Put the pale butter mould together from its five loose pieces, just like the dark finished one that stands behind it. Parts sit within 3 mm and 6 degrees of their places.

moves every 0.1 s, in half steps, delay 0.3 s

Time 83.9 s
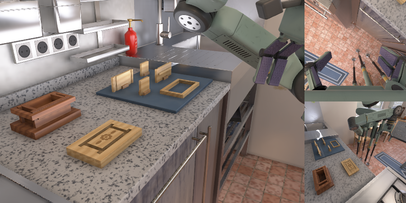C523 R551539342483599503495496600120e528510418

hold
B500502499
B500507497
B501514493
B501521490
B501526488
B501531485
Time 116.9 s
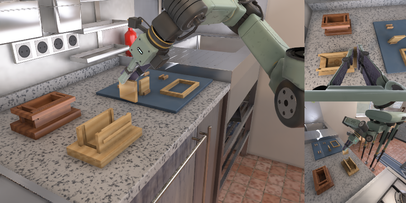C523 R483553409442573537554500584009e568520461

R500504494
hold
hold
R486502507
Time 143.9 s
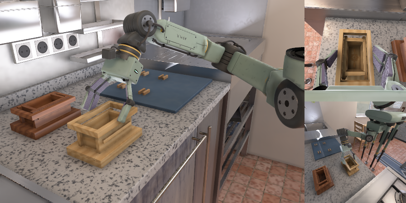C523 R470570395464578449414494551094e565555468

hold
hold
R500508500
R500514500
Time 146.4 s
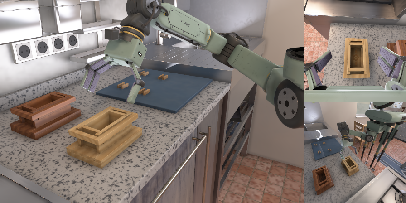C523 R477552394464578449415494552120e566546468

R510492498
hold
hold
hold
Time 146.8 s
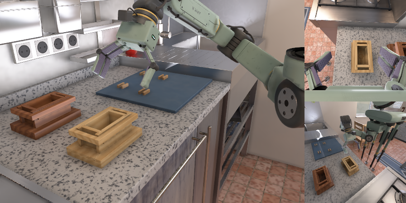C523 R481548393464578449415494552120e569543468

hold
hold
hold
hold
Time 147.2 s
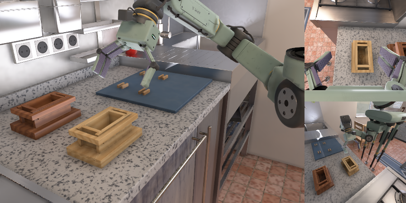C523 R481548393464578449415494552120e569544468

hold
hold
hold
hold
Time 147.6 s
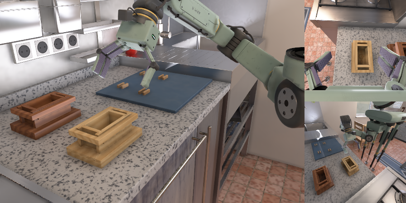C523 R481548393464578449415494552120e569544468

done
